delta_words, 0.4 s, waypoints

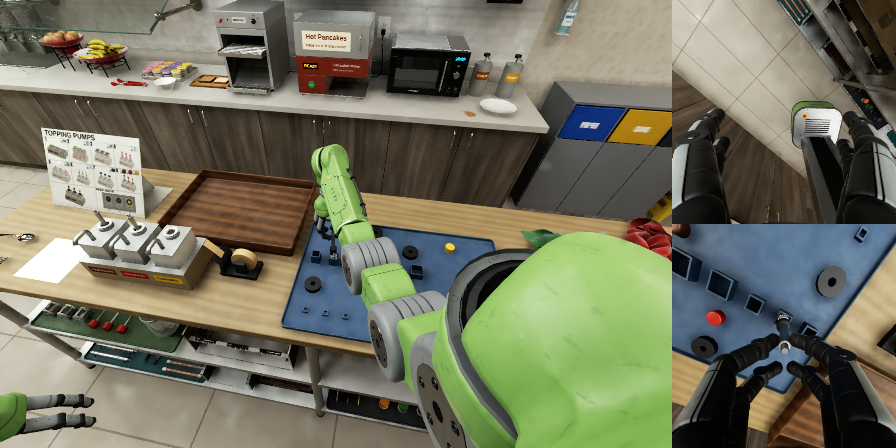R -14 664 630, 0 100 0, -94 0 -34, 9, tips 19 -12 147, 18 13 147, -18 10 147, -18 -10 147. L -510 616 92, 0 100 0, 82 0 57, 126, tips 18 74 147, 18 -74 147, -18 -74 147, -18 74 147. Base. Head -35 45. Camera 805, 0 71 71, 100 0 0

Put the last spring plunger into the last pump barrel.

R right 0 close 9t500514493i500479490m500480490r500521490 L right 0 tipaway 0 B500500500
